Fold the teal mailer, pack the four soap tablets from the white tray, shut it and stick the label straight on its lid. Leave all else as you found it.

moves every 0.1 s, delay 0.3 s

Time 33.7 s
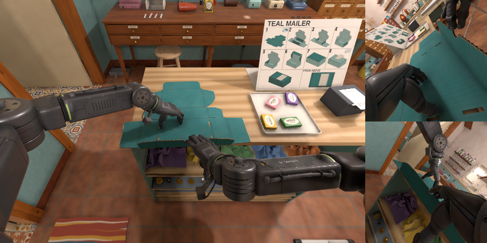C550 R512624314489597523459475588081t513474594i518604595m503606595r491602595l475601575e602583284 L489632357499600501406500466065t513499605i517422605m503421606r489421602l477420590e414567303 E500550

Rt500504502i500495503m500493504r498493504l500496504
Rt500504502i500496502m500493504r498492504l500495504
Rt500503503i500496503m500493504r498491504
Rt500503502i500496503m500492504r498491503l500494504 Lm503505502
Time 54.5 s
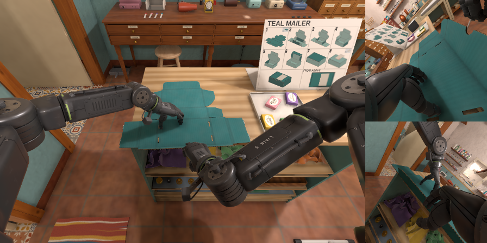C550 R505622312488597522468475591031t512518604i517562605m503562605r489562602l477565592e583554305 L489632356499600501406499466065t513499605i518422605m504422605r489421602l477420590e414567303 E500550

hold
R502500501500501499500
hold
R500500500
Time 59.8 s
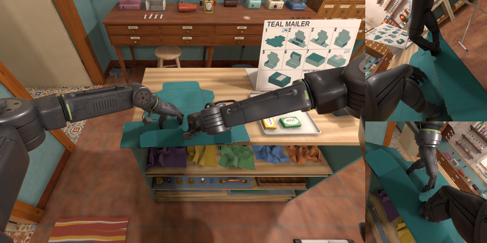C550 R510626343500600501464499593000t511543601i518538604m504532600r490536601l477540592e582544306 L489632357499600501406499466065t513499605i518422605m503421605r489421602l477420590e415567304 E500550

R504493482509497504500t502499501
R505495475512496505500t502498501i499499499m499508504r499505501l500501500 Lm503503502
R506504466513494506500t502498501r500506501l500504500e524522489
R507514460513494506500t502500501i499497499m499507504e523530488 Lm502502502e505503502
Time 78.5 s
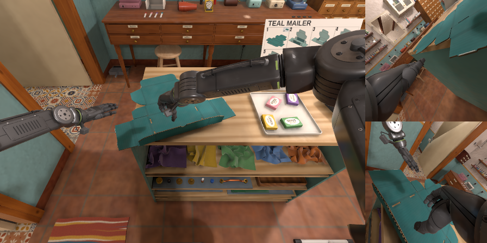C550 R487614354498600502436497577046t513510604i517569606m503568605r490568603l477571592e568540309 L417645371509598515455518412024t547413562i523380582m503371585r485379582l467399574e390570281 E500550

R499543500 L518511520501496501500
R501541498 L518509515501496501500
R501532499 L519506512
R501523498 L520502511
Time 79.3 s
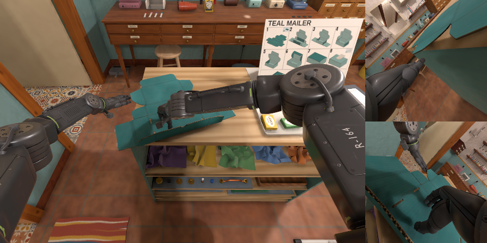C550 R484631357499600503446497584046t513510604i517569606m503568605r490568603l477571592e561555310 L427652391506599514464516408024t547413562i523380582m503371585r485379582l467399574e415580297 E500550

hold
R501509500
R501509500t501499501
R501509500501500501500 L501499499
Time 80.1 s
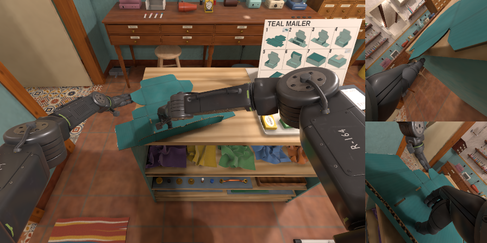C550 R484632357499600502446498584045t512511604i517569606m503568605r490568603l477571592e560557311 L431652394506599515464516408024t547413562i523380582m503371585r485379582l467399574e420581300 E500550

hold
hold
R502510499 L500500500
hold
Rt503499500 L500500500
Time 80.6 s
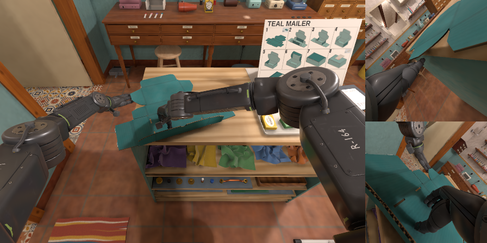C550 R484632358499600502446498584045t512510605i517569606m503568605r490568603l477571592e560556311 L431652394506599515464516408024t547413562i523380582m503371585r485379582l467399574e420581300 E500550

hold
hold
Rt503499500
hold
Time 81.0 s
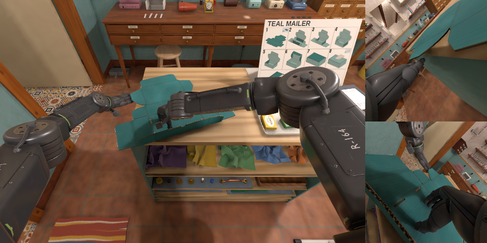C550 R484632358499600502446498584045t512510605i517569606m503568605r490568603l477571592e560556311 L431652394506599515464516408024t547413562i523380582m503371585r485379582l467399574e420581300 E500550

L501497500
L502484500501500500500
L505469500502501499500
Rt503499501 L512458502503506498500
L519456503504511498500
L524464503504515498500
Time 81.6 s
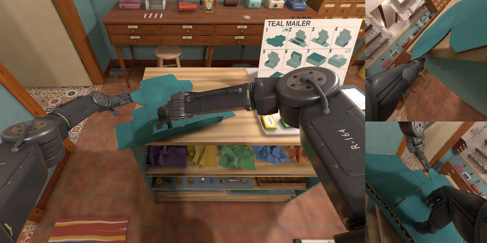C550 R484632357499600502446498584046t512510604i517569606m503568605r490568603l477571592e560556311 L431650395506599515464516408024t547413562i523380582m503371585r485379582l467399574e420581300 E500550

Rt504499501 L525474502503517498500
L525483500502517498500
L525488498501517499500t502501500
L526495492501517499500t502501500i500499499
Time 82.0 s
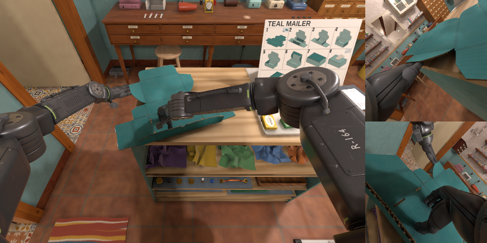C550 R484632358499600502446498584046t512510604i517569606m503568605r490568603l477571592e560556311 L436638396509598518455521413024t546412563i523380582m503371585r485379582l467399574e413574300 E500550

Rt504501501 L527500487501517500500t503501499e504502501
L529504482501517500500t504501499
Rt505503500 L528505481500516500500t504501499i500499499
L521504485500512500500t505501499
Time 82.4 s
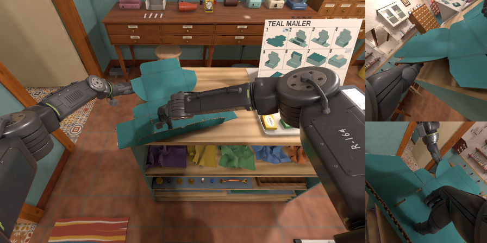C550 R484632357499600502446498584048t512508605i517569606m503568605r490568603l477571592e560556311 L444635395514597518440522423024t544412563i523379581m503371585r485379582l467399574e415575300 E500550

Rt505504500
Lt505501498
Rt505505501 Lt505501498
hold
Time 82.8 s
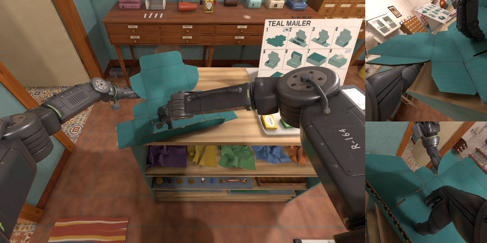C550 R484632357499600501446498584048t512508604i517569606m503568605r490568603l477571592e560556311 L450636390517597516430523432025t544412563i523378580m503371585r485379582l467399574e415575300 E500550

Rt505506501 Ll500498498
hold
L503500498500501501500t505502500l499498497
Rt505507500 L513499495499506502500
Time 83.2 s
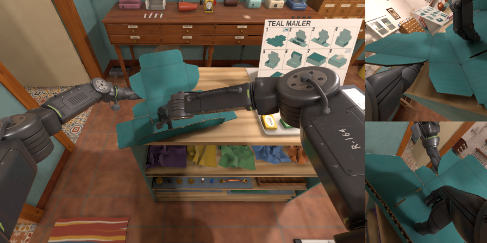C550 R484632357499600501446498584048t512508604i517569606m503568605r490568603l477571592e560556311 L452636389517597515428523434025t545412562i523378580m503371585r485379582l467398574e415576300 E500550

L523497491499512502500
L527496487498517503500l500499498
Rt505508500 L524495484498519504500
L520494483498520504500t503501500
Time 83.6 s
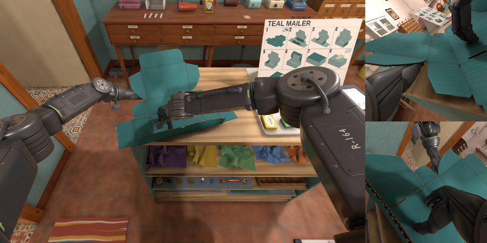C550 R484632357499600501446498584047t512508604i517569606m503568605r490568603l477571592e560556311 L453636389517597514426522436025t546413562i523378580m503371585r485379582l466398573e415576300 E500550

L518493482499520503500
L516494481499518504500
Rt505508501 L515495480498516504500
Rt505509501 L513499479498512504500
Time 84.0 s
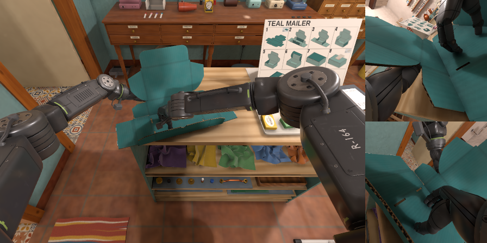C550 R484632357499600501446498584047t513509604i517569606m503568605r490568603l477571592e560556311 L460635384516598509415519451026t548413562i523378580m503371585r485379582l467398573e418575301 E500550

L511502479499510503500t506502499e493496498
Rt505509500 L507503484t507502499
hold
hold
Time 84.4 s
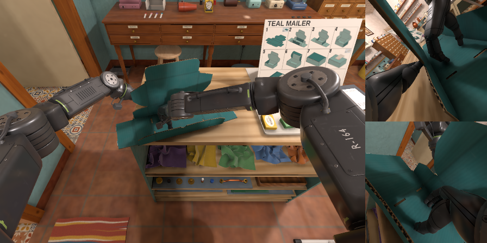C550 R484632357499600501446498584047t513509605i517569606m503568605r490568603l477571592e560556311 L464633378514599505407515465025t544412563i523378580m503371585r485379582l467398573e418574302 E500550

Rt505509500 Lt510503498
Rr499501499 Lt511504498
Rt505509499r499502499 Lt512504498
Lt511504499
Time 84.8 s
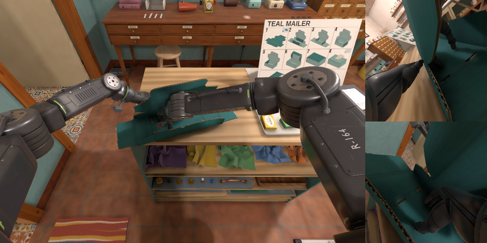C550 R484632357499600501446498584046t513510605i517569606m503568605r490568603l477571592e560556311 L466634375513599504406514469024t542411563i523378580m503371585r485379582l467398573e416573301 E500550

Lt512504499
R500509500t505510500 Lt513504500
R501508497r500502500 Lt514505500
R502507494r500503500
R503507491 Lt511504499
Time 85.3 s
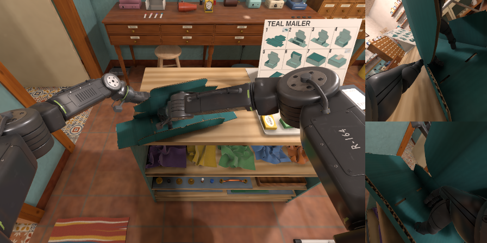C550 R484632357499600501446498584046t513510604i517569606m503568605r490568602l477571592e560556311 L466634375513599504406514469024t542412562i523378580m503371585r485379582l467398573e416573301 E500550

R503506489 L500501498
Rt505505500 L500502496
R502507493t506502501r500499500 L501504494
Rt507498501 L501505493t508503500
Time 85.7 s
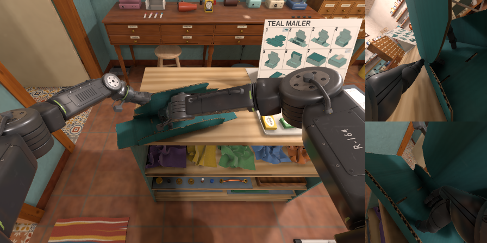C550 R485632355499600502446498584041t512515604i517569606m503568605r490570602l477571592e561556311 L466634375513599504406514469025t545412562i523378580m503371585r485379582l467397573e416573301 E500550

R500508497t507495502 L502506492t506503501
Rt507492502r500499500 Lt506503501
Rt508490502 L501505495t506503501
Rt508488501r500499501 Lt506502502
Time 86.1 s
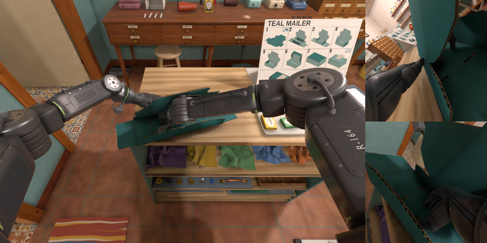C550 R485632354499600503446497584035t511520603i517569606m503568605r490570602l477571592e563557310 L466635374514599504406514469025t545412561i523378580m503371585r485379582l467397572e414573300 E500550

Rt509487501 Lt507503502
Rt509485501 Lt505503502
R500508497t509483501 Lt504503503
Rt510482501 L500503500l500499498
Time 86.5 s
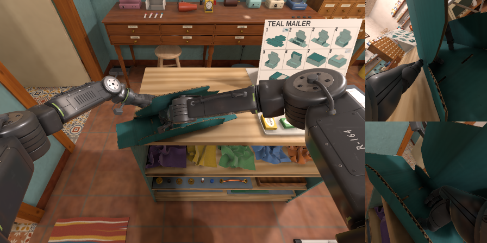C550 R485632354498600503446497584036t511520604i517569606m503568605r490569602l477571592e563557310 L466635373515599504406515469023t541411561i523378580m503371585r485379582l467397572e414574300 E500550

Rt510481501 L497498506500498502500
Rt510479501r500500499 L494494513501496501500t504502503
Rt510479500 L490494520501493500500l500499498
Rt507482500 L487496524502490498500t503501501
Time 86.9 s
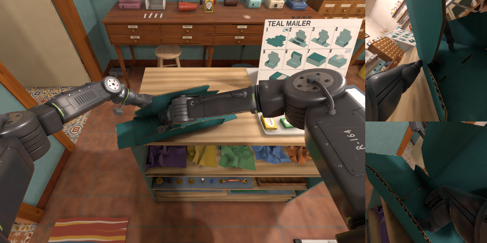C550 R485632354498600503446496584038t512518603i517569606m503568605r490568603l477571592e563557310 L467635373515599504406515469023t540411562i523378580m503371585r485379582l467397572e414574300 E500550

Rt505484499 L485501524502486498500t505502500
L483505521502483498500t504502499
Rt503485499 L481510519502481498500t504502499
L478514516503481497500t502500499
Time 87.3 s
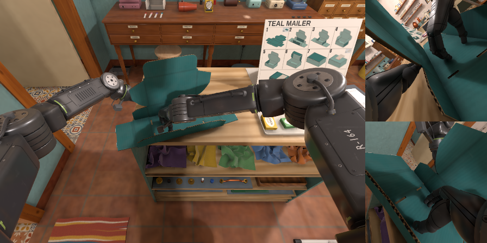C550 R485632354498600502446497584046t516510605i517569606m503568605r490568602l477571592e563557310 L464634379515599506409516463025t543412564i523378580m503371585r485379582l467398573e417574301 E500550

Rt502486499 L471513507502484498500
Rt502486499 L463510498501487499500t499498499e479503488
Rt501486500 L457506490500490500500t499499499e471499485
Rt501487500 L452504486500492501500e468497482
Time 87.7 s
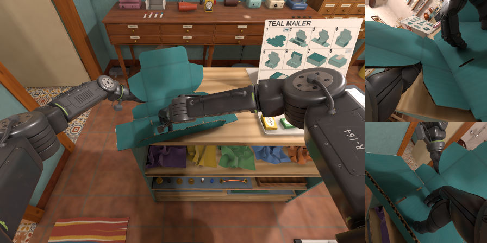C550 R485632354498600502446497584046t516510604i517569606m503568605r490568602l477571592e563557310 L459636384516598510416519448027t547414563i523378580m503371585r485379582l467398573e418576301 E500550

Rt500488500 L446503482499492502500e465495478
L441501478498492502500e463494476
Rt500488499 L437500475498491502500e462493473
L438500475498491502500
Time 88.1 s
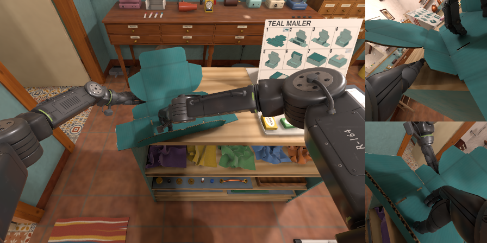C550 R485632354498600502446497584046t515510605i517569606m503568605r490568602l477571592e563557310 L445639383515598513424520438025t546413562i523378580m503371585r485379582l467398573e410576297 E500550

Rt499488499 L454500480498493502500
Rt499489500
Rt499490500
L498499498l499499499
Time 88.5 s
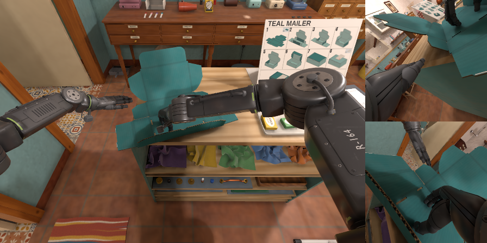C550 R485632354498600502446497584046t514510604i517569606m503568605r490568602l477571592e563557310 L426640376512599512430517431025t546413562i523378580m503371585r485379582l467397573e398574289 E500550

Rt499491500
Ll500499498
Rt498492500 Li500502501l500499498
Lt512508503i499503503m500501501
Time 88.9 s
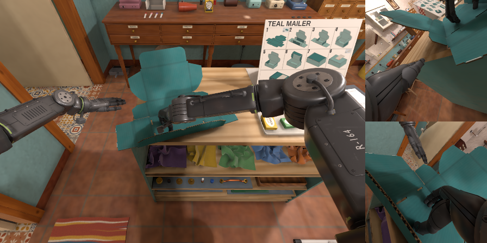C550 R485632354498600502446497584046t514510604i517569606m503568605r490568602l477571592e563557310 L422640374511599511431516429025t546413562i523378580m503371585r485379582l467397572e395573285 E500550

Rt498493500 Lt525532515i497506505m500505504r501501501
Lt518561529i496508507m500509505r502503502l502497497
Rt497494501 Lt488582531i496508506m500514504r503508505l505497497
Lt449585515i498505504m500512501r503508504l506498497
Rt497495501 Lt447557501m500507500l505499498
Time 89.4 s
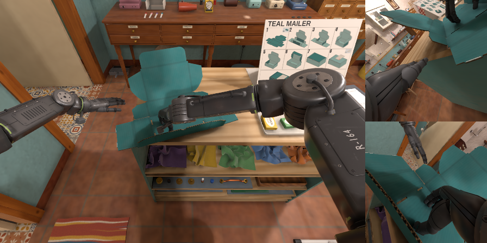C550 R485632354498600502446497584045t514510603i517569606m503568605r490568602l477571592e563557310 L421640374511599511431516429032t559423567i521382583m503373587r486379582l467398573e395573285 E500550

Lt466532490r501502500
Lt487513491r500501500l501500500
Rt497495501 Lt496506495l501499500
R503506499t497492500i500503500m500503500r500503500l500503500 L501496499t498499500i500504503m500503503r500503503l501501503
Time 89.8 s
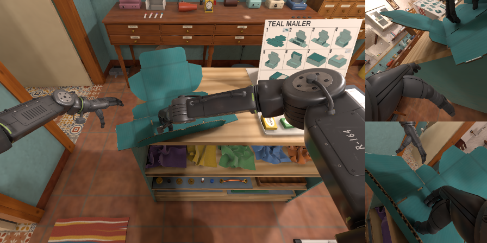C550 R485632354498600502446497584045t514511604i517569606m503568605r490568602l477571592e563557311 L421640374511599511431516429080t527519597i518389589m503389591r489388588l473395570e395573286 E500550

R502493501t496491500r500504500 L502478495t499492506i500509507m500509507r500508507l502506507
R502480503t496490500m500503500e501486501 L505457489500499500500t499489508i500513509m500513509r500512509l502509510
R503468502 L513444477499493501500i500512509m500513509r500513509l501511510
R504462500t501500501 L521440463497486502500t500494504i500512508m500513508r500513508l500511508e467449470
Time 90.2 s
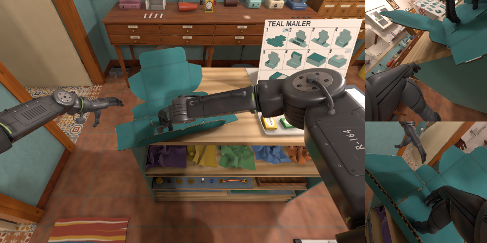C550 R485632354498600502446497584045t514511604i517569606m503569605r490569602l476572592e563557311 L422639374511599511431516429080t513531590i518391590m503390592r489390588l474395570e395573286 E500550

R505462498t502504501 L529442451496481502500t500496502i500513506m500512505r500513505l500510507e470447468
R506464498 L533445446495478502500t500495503i500515504m500513502r500513503l501509506e475454468
R507465499t501503500 L535446446495477501500t500494503i500511501m500512500r500511501l501507504e482465470
R508467498 L538449449496476501500t500493504i500509500m500512500r500512500l501507503e488476478
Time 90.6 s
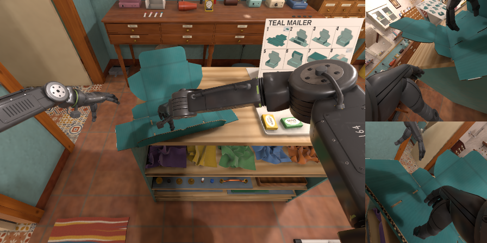C550 R485627354498600503446497584057t510502604i517571606m503572605r490572602l476574592e565551309 L423628370509599511433514427080t512521598i518403600m503403602r489403598l476406582e387563279 E500550

R518475496499499499500 L549463459495476501500t500492503m500507500r500511500l500508503e501484501
R529483493497499498500 L563480470495476502500t500489502i500506500m500505500r500504500l500505502e514490525
R539491491496498498500 L576494479494477501500t500490501i500505500m500504500r500503500l499503501e531494549
R544496490496498498500 L582500485494477501500t500488500e543496561
